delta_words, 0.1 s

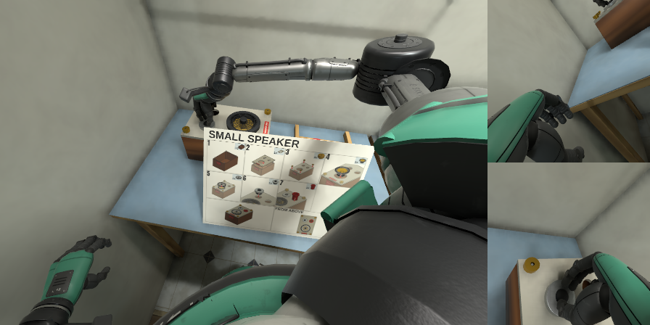R -117 411 510, 0 100 0, -64 0 77, 21, tips 16 31 123, 23 66 125, 6 67 124, -10 40 65, -21 39 59. L -340 532 97, -10 91 40, 20 41 -89, 46, tips 15 -17 124, 21 -77 125, 4 -77 125, -13 -77 121, -27 -79 109. Base. Head -35 48. Camera 571, 3 78 62, 100 -3 0

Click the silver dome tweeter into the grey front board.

R right 0 tipaway 0 open 5t499494501i500503501m500502501r500500501l500500501 L right 0 open 1t500500500i500499501m501500500r500500500l500500500 B500500500
